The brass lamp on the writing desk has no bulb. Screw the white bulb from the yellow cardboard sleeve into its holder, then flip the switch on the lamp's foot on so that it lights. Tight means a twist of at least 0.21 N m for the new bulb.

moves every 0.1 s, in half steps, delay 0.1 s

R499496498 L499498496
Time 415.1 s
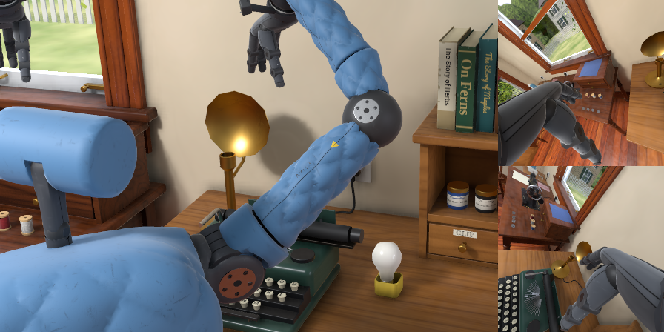C522 R503608632500600500465500594096t517487622i529606624m506607625r482607621e543609558 L393593611500600500535500406096t517513622i529394623m506393625r482393621e359592542

hold
Rr501490501
R499498496r504458495
Rr505437468
Rr504447448
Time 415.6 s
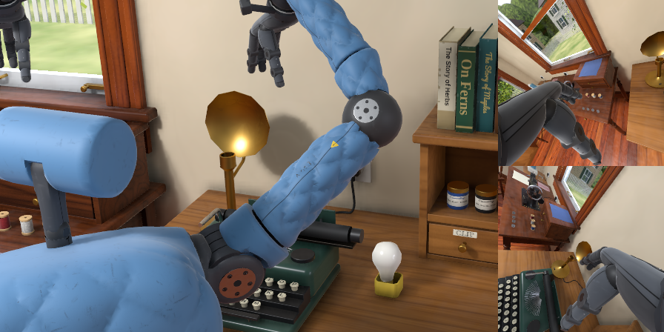C522 R503608632500600500465500594096t517487622i529606624m506607625r484580621e543608558 L393593611500600500535500406096t517513622i529394623m506393625r482393621e359592542

Rr501475453
Rr500495475
Rr500500492
Rr500500497
R505502495500502500500
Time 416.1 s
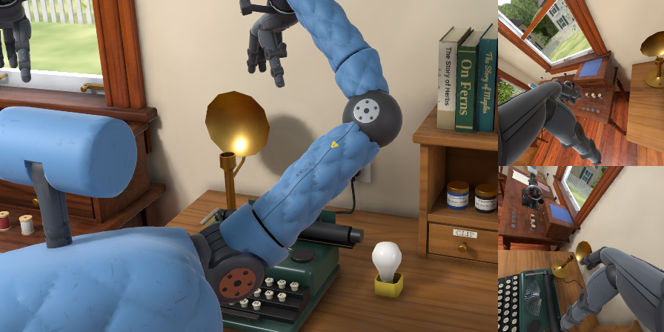C522 R503608632500600500465500594096t517487622i529606624m506607625r487540568e543609558 L393593611500600500535500406096t517513622i529394623m506393625r482393621e359592542

R516514494500506500500
R533530492500510500500
R548542490500514500500
R563556490500518500500
R575568489501522498500
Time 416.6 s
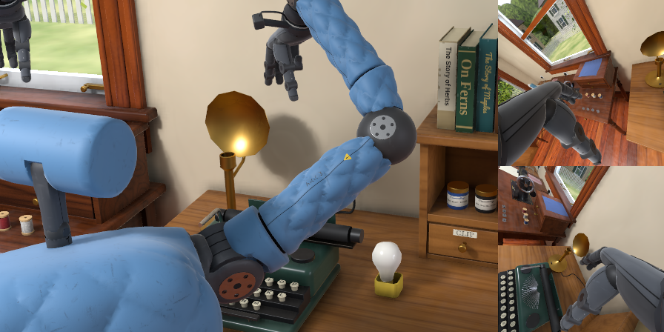C522 R512617631500600500474500596096t517487622i529606623m506607625r487540567e548615557 L393593611500600500535500406096t517513622i529394623m506393625r482393621e359592542

R570566488501522498500
R554552490500518500500
R546542491500514500500e519570522
R544538491499514498500e516568519
R544538491499514498500e513542491
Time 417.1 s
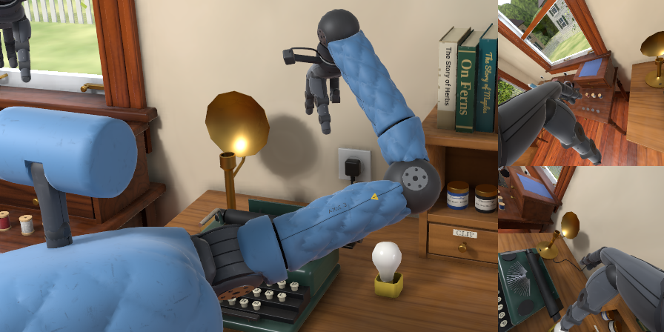C522 R528632629499600500490499600096t517487622i529606623m506607625r487540567e558638558 L393593611500600500535500406096t517513622i529394623m506393625r482393621e359592542

R544540491499512498500e511510451
R545542487501512498500e509492428 L497498495
R549544488500516500500e506494431
R563556490500520500500e503502433
R575574489500524500500
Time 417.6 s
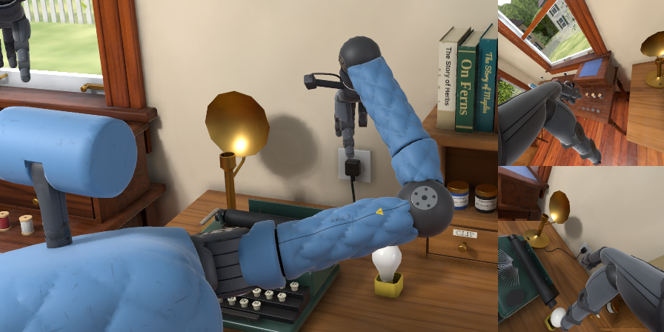C522 R543647627500600500506500600096t517487622i529606623m506607625r487540567e561643542 L393593611500600500535500406096t517513622i529394623m506393625r482393621e359592542

R575584489501526498500
R565588488501526498500
R544592491500524500500
R527590493500522500500
R514582495501520498500
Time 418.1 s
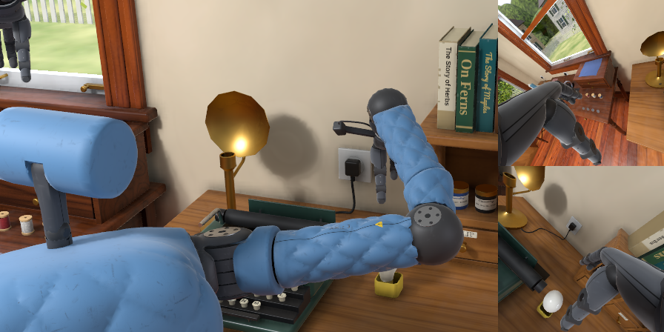C522 R558672626500600500529501596096t517487622i529606623m506607625r487540567e561646528 L393593611500600500535500406096t517513622i529394623m506393625r482393621e359592542

R505570497501516498500
R501548496500512500500
R499526498e502506499
R499510498500504500500e503508505
R499502498
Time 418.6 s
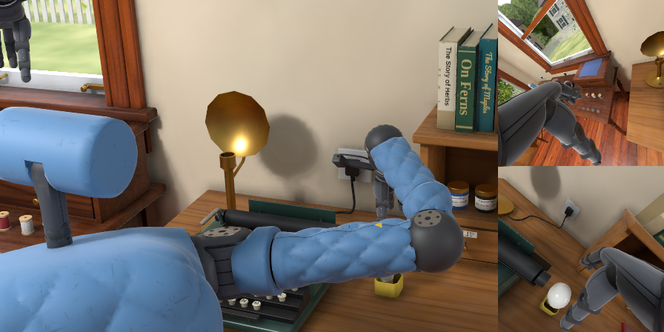C522 R559684625500600500538500593096t517487622i529606623m506607625r487540567e561646525 L393593611500600500535500406096t517513622i529394623m506393625r482393621e359592542

hold
hold
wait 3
R497492497
hold
hold
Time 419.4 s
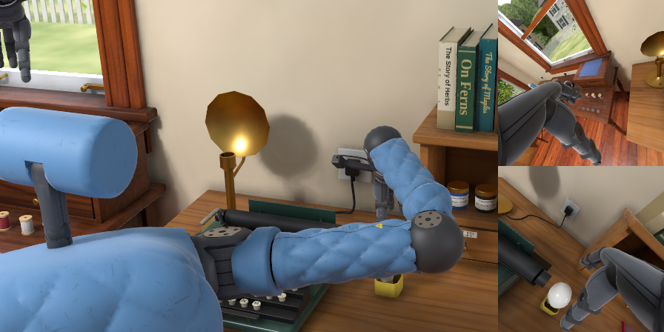C522 R559684625500600499538501592096t517487622i529606623m506607625r487540567e561647525 L393593611500600500535500406096t517513622i529394623m506393625r482393621e359592542

hold
R497510497t500505501i500496501m500495500
R495524497t500510502i499490501m500489500
R493540496502498499500t500513502i499489501m500488500
R493548496t500512501i499489500m500488500
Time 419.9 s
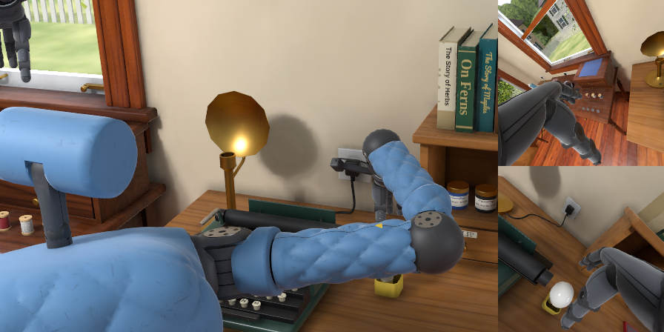C522 R559687625500600499538501592095t517490623i529601625m506602625r487540567e561647525 L393593611500600500535500406096t517513622i529394623m506393625r482393621e359592542

R495546495i500495500m500495500
R497542495i500497500m500496500
R499540498i500499500
R499538498t500494499i500499500
R499532498t500500501i500496500m500496500r500500499e503510503
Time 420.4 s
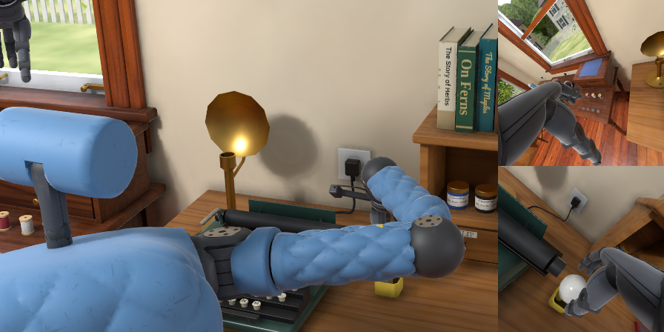C522 R558700625501600500538500593071t517504624i528591625m506591625r487540567e561648524 L393593611500600500535500406096t517513622i529394623m506393625r482393621e359592542

R499522498t500499500i500499500m500499500r500500499e503510503
R499510498t500507500i500498500m500497500e503506505
Rt500512499i500496500m500496499r500500497
Rt500515499i500494500m500494499
Rt500497499i500502500m500503500r500500501
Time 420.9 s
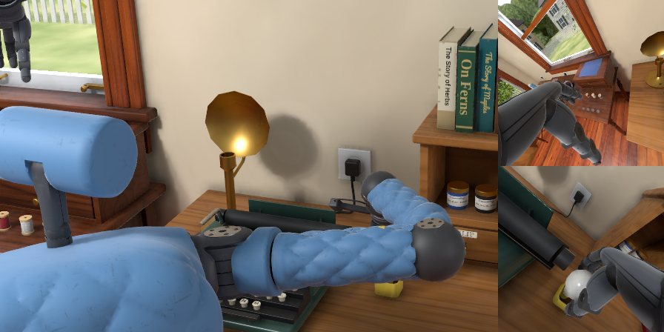C522 R558706625500600500538500593065t517506625i527588625m506587624r487540565e561649524 L393593611500600500535500406096t517513622i529394623m506393625r482393621e359592542

Rt500496499i500498500m500498501r500500503
Rt500500499
Rt500511500i499493500m500493500r500500499
Rt500502500i500499500m500498500r500500501
Ri500495500m500498500
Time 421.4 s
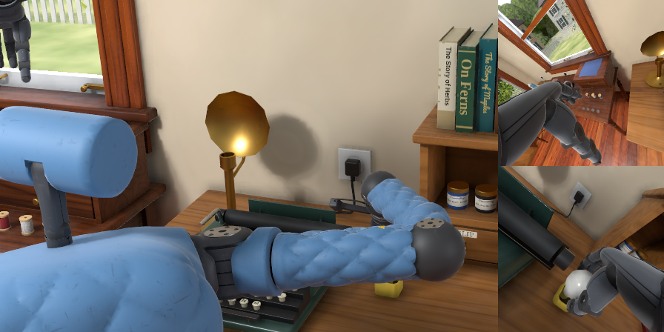C522 R558706625501600500538499593055t517511623i527583625m506583625r487540566e561649524 L393593611500600500535500406096t517513622i529394623m506393625r482393621e359592542

R499496498500498500500t500505500i500498500m500497500r500500501
Rt501513499i500495500m500495499r500500497
Rt501519498i500494500m500493499
R499494498t501517498m500493498r500500497
R499480498i499491499m500491498r500500497
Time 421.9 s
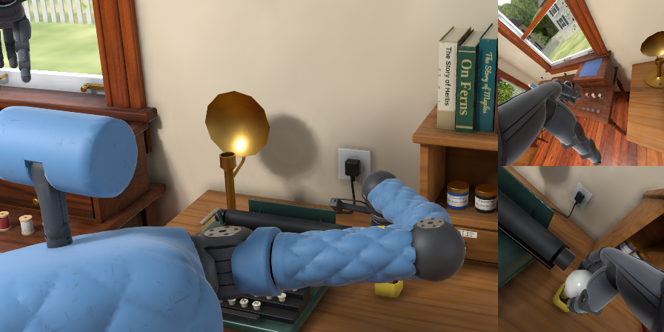C522 R558706625500600500537500593052t517513624i527582625m506582625r487540565e561649524 L393593611500600500535500406096t517513622i529394623m506393625r482393621e359592542

R499462498t501516498r500500497
R499446498r500500497
R501434498500498500500r500500497
R501424498500494500500e500496506
R499412498500490500500r500501497e501496504
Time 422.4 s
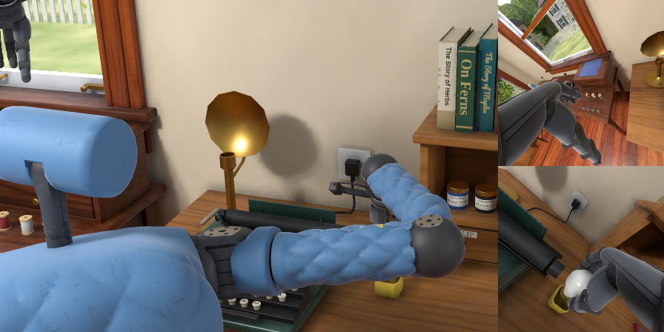C522 R558693625501600500536500593052t517513624i527582625m506582624r487540560e560647524 L393593611500600500535500406096t517513622i529394623m506393625r482393621e359592542

R499394498500486500500e502494515
R499378498500482500500e503492526
R496372501500480500500r500501499
R488372507500478500500
R467384524499476502500
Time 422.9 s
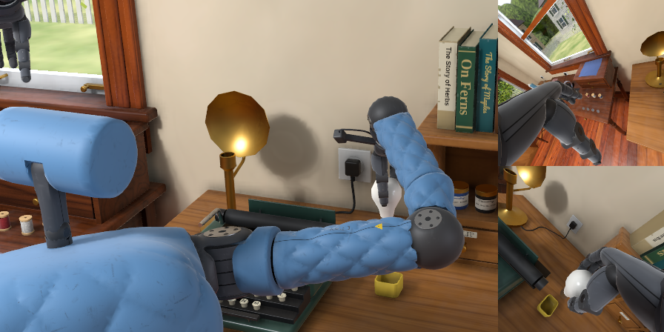C522 R557667625501600500523499597052t517513624i527582625m506582624r487541557e561645528 L393593611500600500535500406096t517513622i529394623m506393625r482393621e359592542

R443402543500474500500
R420434559500474500500
R410464567500478500500
R425488555500484500500
R448498538500490500500e489524574
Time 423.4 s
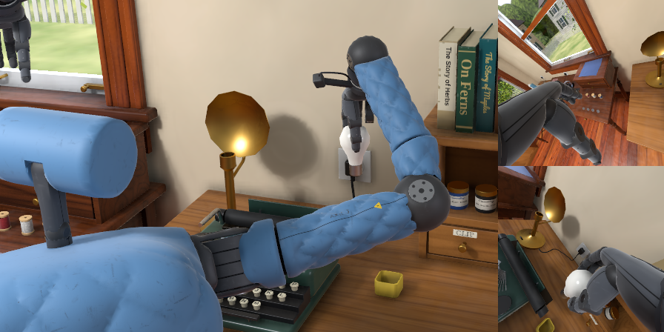C522 R539645639500600500498500600052t517513624i527582625m506582624r487542557e560644559 L393593612500600500535500406096t517513622i529394623m506393625r482393621e359592542

R462496527502494501500e488524561
R464498526502494501500e489506541
R464500526500494500500e490476516
R457498530500492500500e487448503
R445498537502488501500e481432503
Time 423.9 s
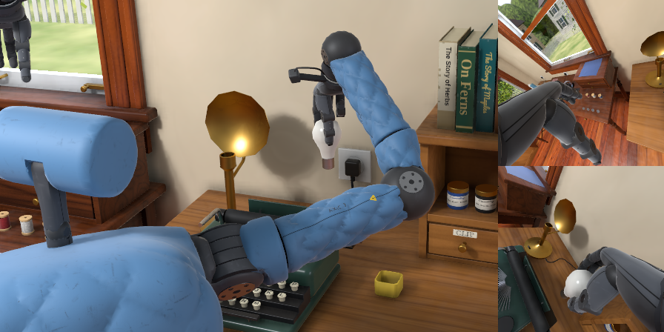C522 R529645648500600499492501600052t517513624i527582625m506582624r487542557e557640567 L393593611500600500535500406096t517513622i529394623m506393625r482393621e359592542

R437498543502488501500e474430512
R428498551502488501500
R417498563502484501500
R407500570502482501500
R399500575501480502500
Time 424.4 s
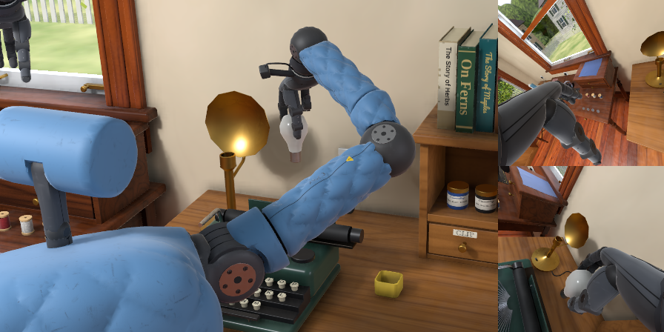C522 R512646661501600499480501598052t517513624i527582625m506582624r487542557e549624572 L393593611500600500535500406096t517513622i529394623m506393625r482393621e359592542

R398500578503480503500
R403502584504480501500
R411504586502480501500
R423504587502482501500
R436506584504484501500
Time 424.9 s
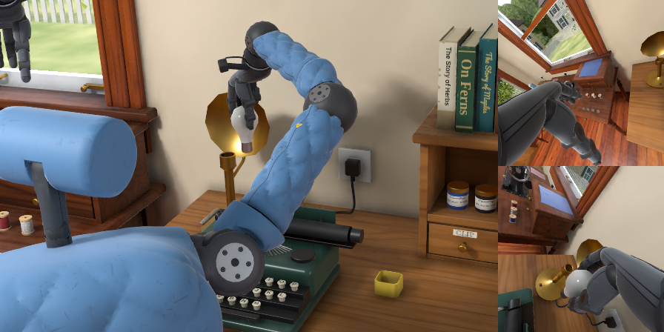C522 R484648685500600498461502592052t517513624i527582625m506582624r487542557e521614596 L393593611500600500535500406096t517513622i529394623m506393625r482393621e359592542

R449506573504486501500
R461504562504488501500
R469500546504490501500
R480500528e439540544
R490500514502498499500e461538531
